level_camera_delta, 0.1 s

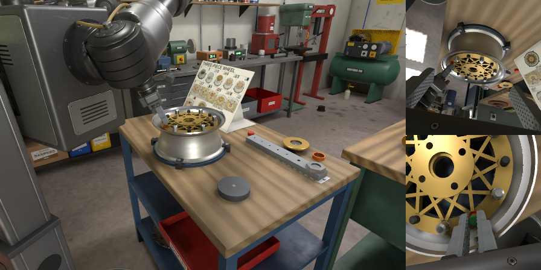R -142 329 825, 36 93 9, 23 1 -97, 12. L -270 171 1072, 44 77 -46, 72 0 69, 110. Base. Camera 477, 0 43 90, 100 1 0

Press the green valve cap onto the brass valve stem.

R500503499499500501488 L501500501500500500500 B500500500
